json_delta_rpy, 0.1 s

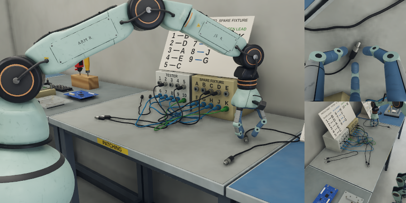R 541 -340 29, 1 0 -100, -48 88 0, 36, tips 0 -26 147, 22 13 146, -23 13 147. Base. Camera -370 -846 415, 67 69 -26, 71 -70 -4

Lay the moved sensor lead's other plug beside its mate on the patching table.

{"arm": {"position": {"x": -0.6, "y": 0.0, "z": -4.3}}}
